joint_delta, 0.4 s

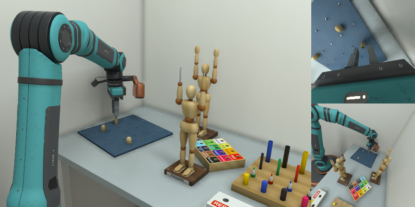R joints -30 11 102 0 67 60, 649 336 67, -1 0 -100, 50 87 0, 26. Camera -200 -627 577, 71 61 -34, 66 -75 2

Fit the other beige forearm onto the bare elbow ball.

R501501503501496498500
